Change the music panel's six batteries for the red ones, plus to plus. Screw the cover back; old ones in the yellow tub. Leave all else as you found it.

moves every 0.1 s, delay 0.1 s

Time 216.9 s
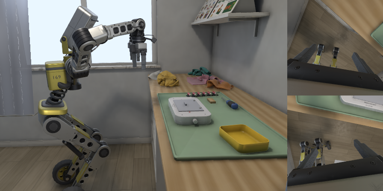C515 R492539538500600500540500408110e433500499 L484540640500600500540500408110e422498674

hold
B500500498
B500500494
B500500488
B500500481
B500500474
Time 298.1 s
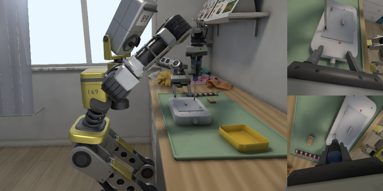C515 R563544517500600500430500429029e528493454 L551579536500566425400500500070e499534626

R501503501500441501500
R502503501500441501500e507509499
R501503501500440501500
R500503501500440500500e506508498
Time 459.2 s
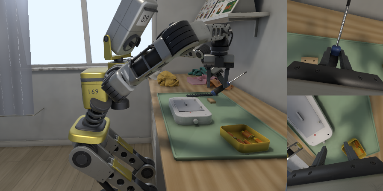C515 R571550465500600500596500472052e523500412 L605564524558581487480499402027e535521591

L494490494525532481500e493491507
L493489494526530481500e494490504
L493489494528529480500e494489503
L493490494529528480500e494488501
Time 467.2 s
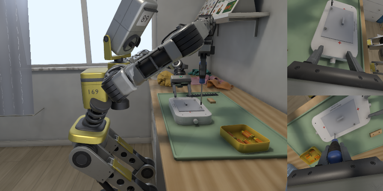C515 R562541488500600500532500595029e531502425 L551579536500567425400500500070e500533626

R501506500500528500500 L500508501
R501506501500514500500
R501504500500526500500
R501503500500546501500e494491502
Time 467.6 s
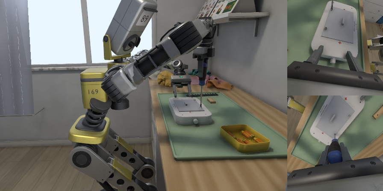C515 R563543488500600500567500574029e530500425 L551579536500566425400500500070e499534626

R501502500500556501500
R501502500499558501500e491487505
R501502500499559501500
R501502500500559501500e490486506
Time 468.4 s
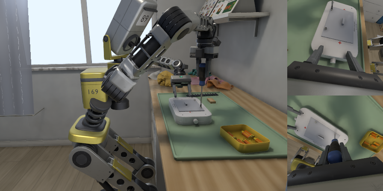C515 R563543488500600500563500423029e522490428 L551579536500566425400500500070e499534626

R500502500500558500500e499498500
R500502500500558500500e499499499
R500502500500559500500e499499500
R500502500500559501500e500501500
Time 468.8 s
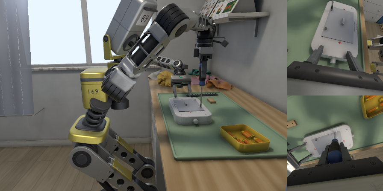C515 R563543487500600500481500402029e520488429 L551579536500566425400500500070e499534626

R500502500500559500500e500501500
R500502500500559500500e500501499
R500502500500559500500e500500500
R501502501500555501500
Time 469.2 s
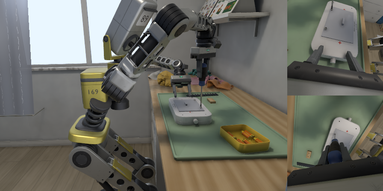C515 R562543487500600500412500453029e520488429 L551579536500566425400500500070e499534626

R501502501500534500500
R501502501500512500500
R501502500
hold
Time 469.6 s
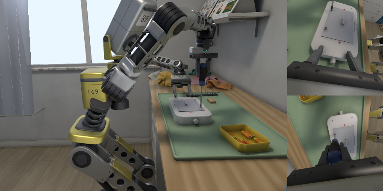C515 R562543487500600500400500493029e519486430 L551579536500566425400500500070e499534626

hold
R501499501
R501496501500495500500
R501495500500475500500
R501498500500454500500e508509493
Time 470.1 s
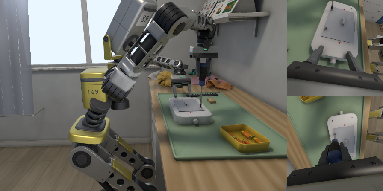C515 R562543487500600500400500490029e519486430 L551579536500566425400500500070e499534626

R502500500500444500500
R501500500500443500500
R501500500500442500500e510513494
R501500500500442500500
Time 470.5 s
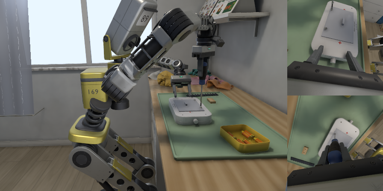C515 R563542487500600500435500424029e524492427 L551579536500566425400500500070e499534626

R501500501500442500500e509512496
R502501501500442500500
R502500501500442500500e509512498
R501500501500442500500
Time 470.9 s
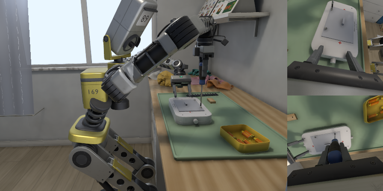C515 R563542488500600500516500401029e528497425 L551579536500566425400500500070e499534626

R500500501500442500500e508511498
R501501501500442500500
R501501501500442500500e507511500
R500501501500442500500
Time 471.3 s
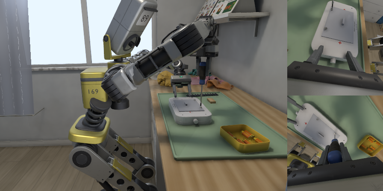C515 R563542488500600500586500449029e532503425 L551579536500566425400500500070e499534626

R500500501500442500500
R500500501500442500500e505509500
R500500501500442500500e500499501
R500500501500442500500e499499500
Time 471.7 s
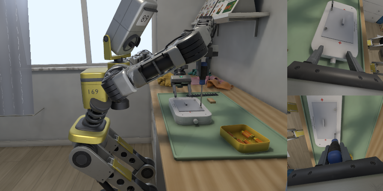C515 R563542488500600500594500533029e535507425 L551579536500566425400500500070e499534626

R500500500500442500500e498498499
R500501500500442500500e500501498
R500501500500442499500e499499498
R500502500500446500500e499500498
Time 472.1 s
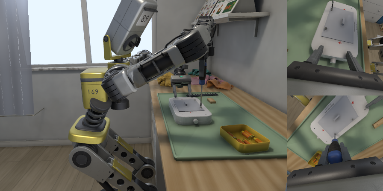C515 R562542488500600500536500593029e534507425 L551579536500566425400500500070e499534626

R500504500500466500500
R500505500500491500500
R501504500500522500500
R502503500500546501500e495492500
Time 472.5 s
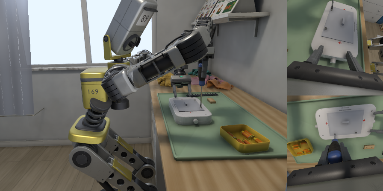C515 R562543488500600500486500599030e534507424 L551579536500566425400500500070e499534626

R502503500500557501500
R501503501499559500500e493488502
R501503501499559500500
R502503500500559501500e493488502
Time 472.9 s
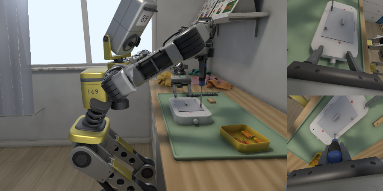C515 R562543488500600500558499581029e532503424 L551579536500566425400500500070e499534626

R502503500500559501500
R501503500500560500500e492487503
R501503500499560500500
R502503500500559501500
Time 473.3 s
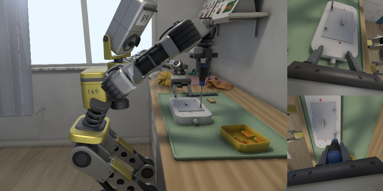C515 R563543488500600500600500508029e529498425 L551579536500566425400500500070e499534626

R502503499500559501500
R501503500500559500500e491489504
R500503500500559500500
R501503500500559500500e489486507
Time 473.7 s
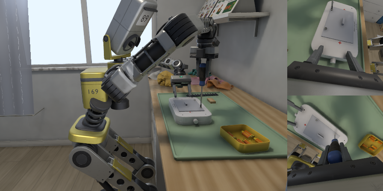C515 R563543488500600500570500429029e525494426 L551579536500566425400500500070e499534626

R501503500500560501500
R501502500500560500500
R500502500500559500500
R500503500500559500500e498497500
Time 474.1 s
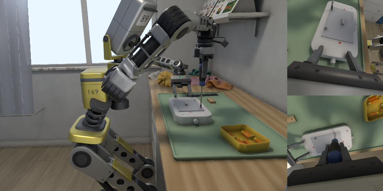C515 R563543487500600500490500400029e521488429 L551579536500566425400500500070e499534626

R500502500500559500500
R500502500500559500500e501502498
R500503500500559500500e502504498
R501503500500555501500e501501500
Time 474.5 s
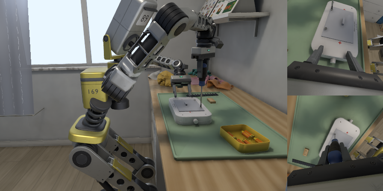C515 R562543487500600500417500444029e520487429 L551579536500566425400500500070e499534626

R501502500500535501500
hold
R501502500500502500500
hold
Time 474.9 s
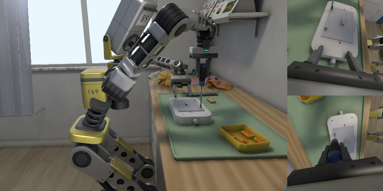C515 R562544487500600500400500493029e520487429 L551579536500566425400500500070e499534626

hold
R501499500
R501496500500496500500
R501495500500475500500
R501498500500454500500
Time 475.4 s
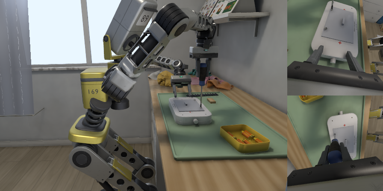C515 R562542487500600500401500486029e521488429 L551579536500566425400500500070e499534626

R502500500500444500500e510513493
R501500500500442500500
R501500500500442500500
R502501500500442500500e510512496
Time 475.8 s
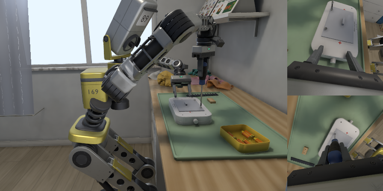C515 R563542487500600500435500424029e524493426 L551579536500566425400500500070e499534626

R502501501500442500500
R501500501500442500500
R501500501500442500500e508512498
R501500501500442500500
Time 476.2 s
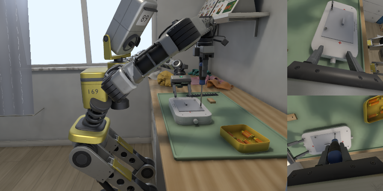C515 R563542488500600500516500401029e529499425 L551579536500566425400500500070e499534626

R501500501500442500500e507511499
R501501501500442500500
R500501501500442500500e506510500
R500501501500442500500
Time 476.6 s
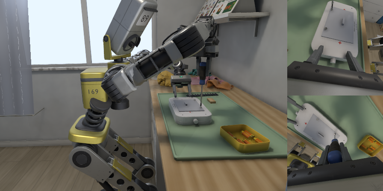C515 R563542488500600500586500449029e532504425 L551579536500566425400500500070e499534626

R500500501500442500500
R500500501500442500500e502502501
R500500501500442500500e499498500
R500500501500442499500e499498499
